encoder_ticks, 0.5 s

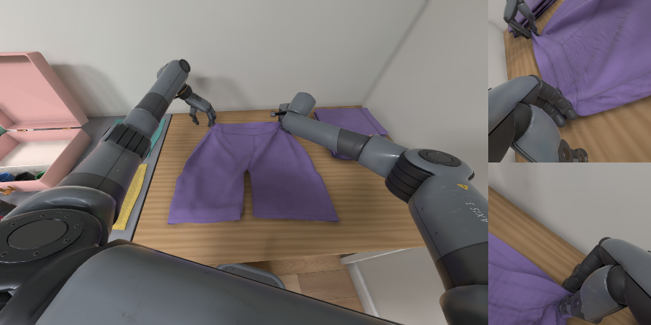R joints 73 29 -80 66 43 -44 60, 761 -3 30, 14 4 -99, 96 23 15, 0, tips 14 37 124, 24 50 125, 6 51 126, -13 47 121. L joints 54 42 -19 48 79 -91 -73, 673 351 33, -1 8 -100, -24 97 8, 39, tips 17 -19 123, 26 -74 125, 6 -76 124, -15 -74 121. Torso joints 550. Base. Head 14 52. Camera 124 18 518, 60 15 -79, 24 -97 0
2874,2375,1142,2803,2536,1547,2727,0,14,37,124,24,50,125,6,51,126,-13,47,121,2667,2522,1829,2600,2943,1017,1213,39,17,-19,123,26,-74,125,6,-76,124,-15,-74,121,550,0,0,2048,2207,2640

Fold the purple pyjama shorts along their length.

2875,2375,1142,2803,2535,1547,2728,0,20,67,111,23,33,117,6,42,121,-13,47,121,2676,2511,1859,2627,2969,1009,1249,30,17,-27,122,26,-68,124,6,-71,124,-15,-69,121,550,0,0,2048,2208,2640
